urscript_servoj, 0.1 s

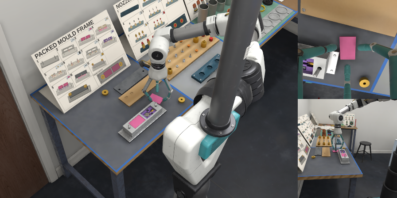R joints 68 63 -96 94 -103 66 -39, 453 -325 830, -1 0 -100, -28 -96 0, 54, tips 0 -34 199, 29 17 199, -29 17 199. Torso joints 469. Base. Camera -283 517 2182, 43 -46 -78, -72 -69 1
servoj([1.1833, 1.0967, -1.6717, 1.6393, -1.7965, 1.1470, -0.6820])
rq_move(176)
set_thumb([0.000, -0.034, 0.199])
set_index([0.029, 0.017, 0.199])
set_middle([-0.029, 0.017, 0.199])
set_torso([0.469])
set_base([0.000, 0.000, 0.0000])

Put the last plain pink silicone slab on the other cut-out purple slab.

servoj([1.1722, 1.0878, -1.6761, 1.6289, -1.8105, 1.1320, -0.6849])
rq_move(175)
set_index([0.028, 0.017, 0.199])
